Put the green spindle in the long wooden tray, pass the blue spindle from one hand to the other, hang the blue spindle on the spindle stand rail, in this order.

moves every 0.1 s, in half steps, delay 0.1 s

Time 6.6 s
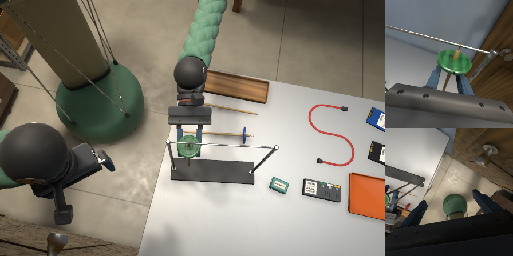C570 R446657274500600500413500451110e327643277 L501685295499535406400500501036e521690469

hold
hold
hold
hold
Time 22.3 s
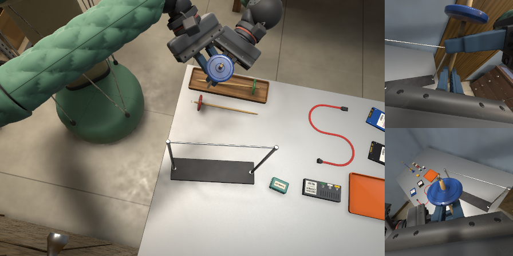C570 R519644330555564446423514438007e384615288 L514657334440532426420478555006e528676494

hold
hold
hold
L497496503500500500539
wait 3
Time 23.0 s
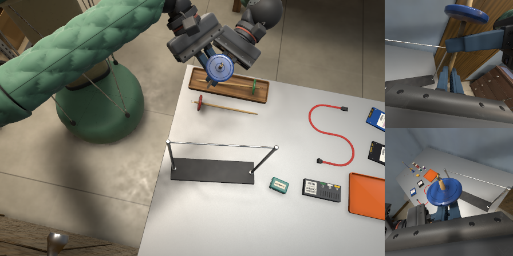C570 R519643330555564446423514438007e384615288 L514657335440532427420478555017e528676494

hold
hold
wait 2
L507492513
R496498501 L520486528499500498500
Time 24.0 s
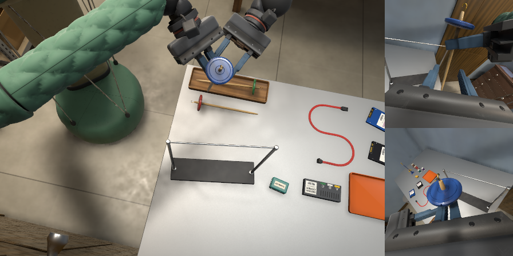C570 R519646328554563444421514440007e385616289 L521654343441533427420478555045e528672502

R500582454482528501500e548448525 L546480548503498495500
R498590447480532501500e561430534 L529486532503498497500
R492592444480534501500e572436547 L512492515501500498500
R485592444480534501500e574454553 Le504504491
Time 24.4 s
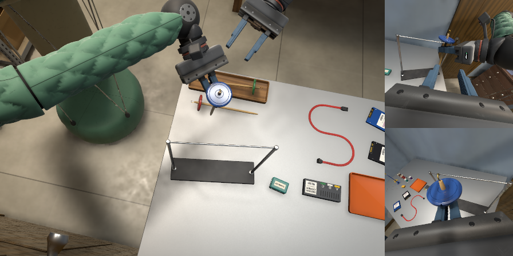C570 R520662319542555427411507454007e392606293 L531650352443536426418479553045e529665510

R483584442480532501500e563492550
R481574443484528502500
R485542444490518501500
R487526450496510499500
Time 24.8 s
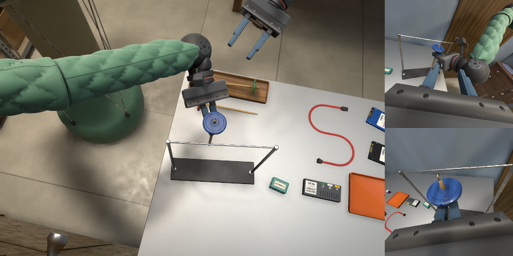C570 R518680307523544413403501475007e403602300 L532650353443536426418480554045e530665510

R491504465
R495498481500500500500
hold
hold
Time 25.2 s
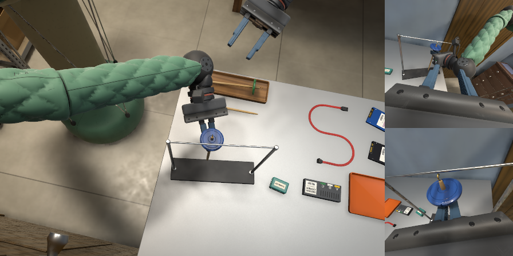C570 R517684299519542411402500479007e402604300 L532650353443536427418480554045e529665510

hold
hold
L496496501
hold
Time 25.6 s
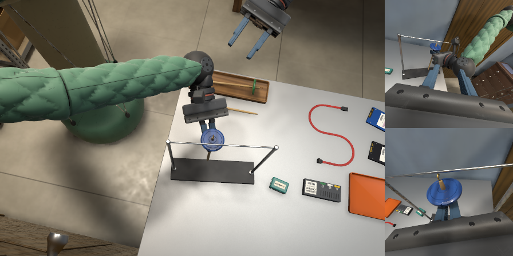C570 R517684299520542411402500479007e402604300 L532650353443536426418480554045e529665510

hold
R496496499 L495494503
hold
R496496501 L496496501
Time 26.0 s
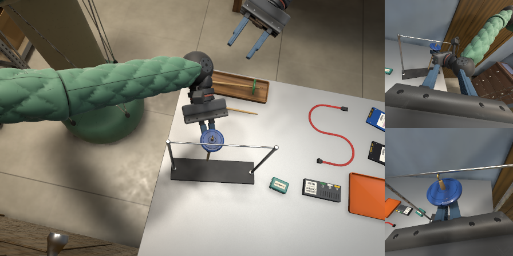C570 R517684298520542411402500479007e402604300 L532650353443536427418480554045e529665510

hold
hold
R497494495498500499500
R496494486
R496494485
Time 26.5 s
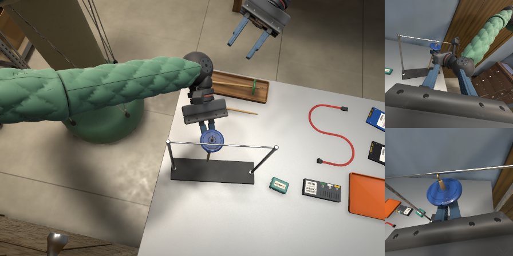C570 R517683298520541411402500478007e402604300 L532650353443536427418480554045e529665510

R496496486
R497498488
R496500491
R496502493
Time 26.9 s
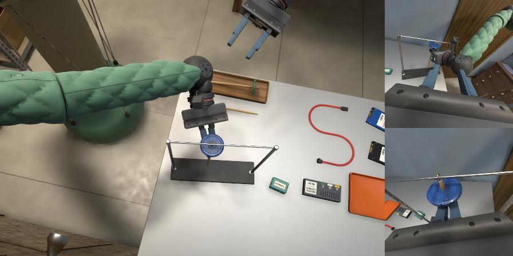C570 R517683295520541411402501479007e401604299 L531650353443536427418480554045e529665510

R497502497
R496502499
R496502501
hold
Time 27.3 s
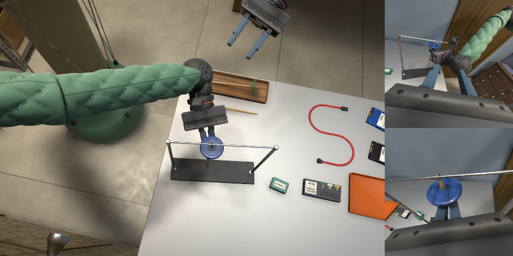C570 R516685294520541411402500479007e401604299 L532650353443536427418480554045e529665510

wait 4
R499496502
hold
hold
hold
R496496501500500500540
hold
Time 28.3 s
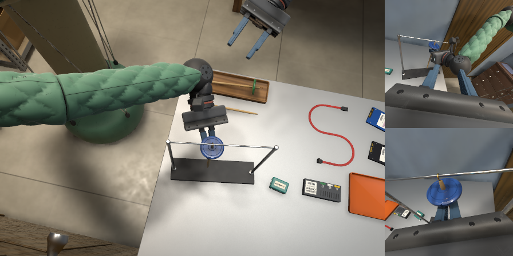C570 R517685294520541411402500479007e401604299 L532650353443536427418480554045e529665510

hold
hold
hold
hold
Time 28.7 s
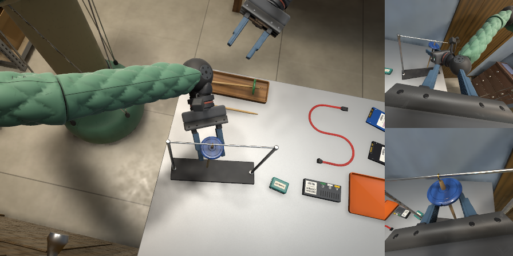C570 R517685294520541411402500479047e401604299 L532650353443536427418480554045e529665510

R494498510
R492498525
R487498547
R482496567
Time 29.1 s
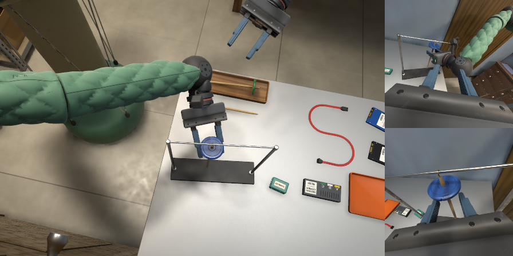C570 R516685297520541411402500478047e401604299 L532650353443536427418480554045e529665510

R480496580e540488533
R480496582e542482534 Le503508487
R482494579
R480500580
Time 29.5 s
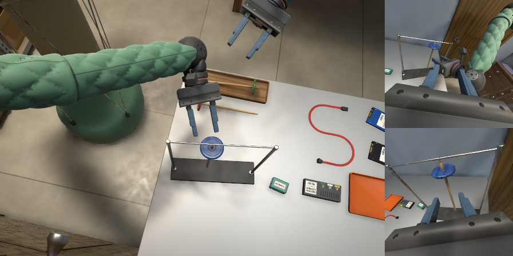C570 R512685313520541411402500478047e406600303 L531650353443536427418480554045e529664510

R482494567
R486498547
R491498529
hold
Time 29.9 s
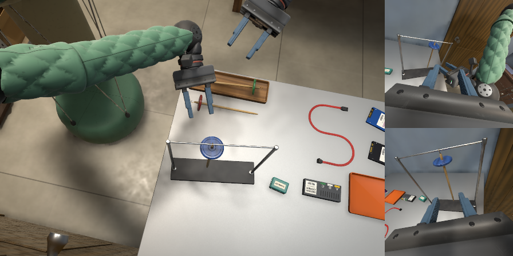C570 R510685325520541411402500478047e410601307 L532650353443536427418480554045e530665510

hold
hold
hold
R496496501
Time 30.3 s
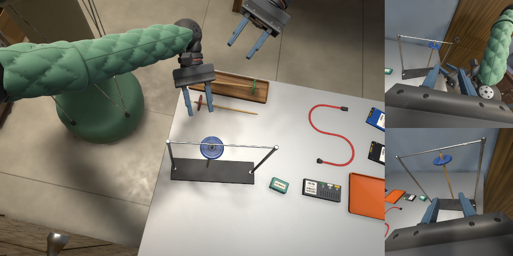C570 R510685326520541411402500478047e410601307 L532650353443536427418480554045e530665510

hold
hold
hold
hold
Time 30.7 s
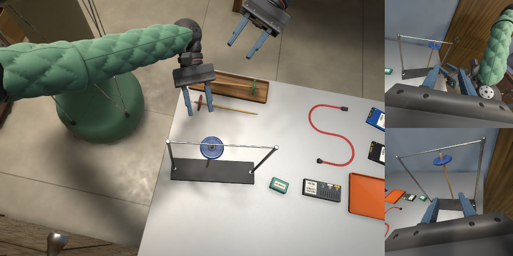C570 R510685326520541411402500479047e410601307 L532650353443536427418480554045e530665510

done
